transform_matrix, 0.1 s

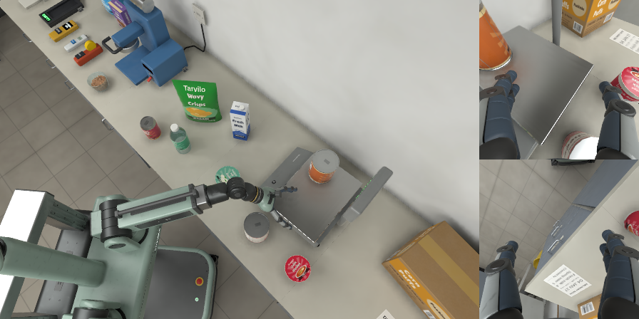R 682 -170 180, 0 0 -100, 0 100 0, 126, tips 0 -75 146, 12 74 147, -12 74 147. L 658 300 180, 81 -4 -59, -5 -100 0, 126, tips 0 73 146, 12 -72 147, -12 -72 146. Camera 565 -47 1338, -9 42 -90, 99 10 -6
right matrix: -1.000 0.000 0.000 0.682 0.000 1.000 0.000 -0.170 0.000 0.000 -1.000 0.180; gripper: 0.126; thumb: 0.000 -0.075 0.146; index: 0.012 0.074 0.147; middle: -0.012 0.074 0.147
left matrix: 0.591 -0.054 0.805 0.658 -0.033 -0.999 -0.042 0.300 0.806 -0.002 -0.592 0.180; gripper: 0.126; thumb: 0.000 0.073 0.146; index: 0.012 -0.072 0.147; middle: -0.012 -0.072 0.146

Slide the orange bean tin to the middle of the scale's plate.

right matrix: -1.000 0.000 0.000 0.682 0.000 1.000 -0.001 -0.170 0.000 -0.001 -1.000 0.180
left matrix: 0.550 -0.036 0.834 0.663 -0.020 -0.999 -0.030 0.368 0.835 0.000 -0.550 0.190; thumb: 0.000 0.074 0.146; middle: -0.012 -0.072 0.147
